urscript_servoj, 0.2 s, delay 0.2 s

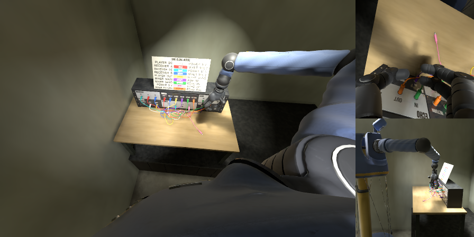R joints 89 71 -104 116 -74 -9 49, 613 -461 185, 5 0 -100, 8 100 1, 22, tips 0 -23 159, 15 22 160, -15 21 160. Torso joints 906. Head -19 53. Camera 123 -15 856, 57 -20 -80, -32 -95 1
servoj([1.5571, 1.2347, -1.8162, 2.0278, -1.2959, -0.1503, 0.8526])
rq_move(218)
set_thumb([0.000, -0.023, 0.159])
set_index([0.015, 0.022, 0.160])
set_middle([-0.015, 0.021, 0.160])
set_torso([0.906])
set_head([-0.3301, 0.9244])

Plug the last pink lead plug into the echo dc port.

servoj([1.5625, 1.2325, -1.8439, 2.0771, -1.2800, -0.1465, 0.1651])
set_middle([-0.015, 0.022, 0.160])
set_torso([0.904])
set_head([-0.3282, 0.9233])
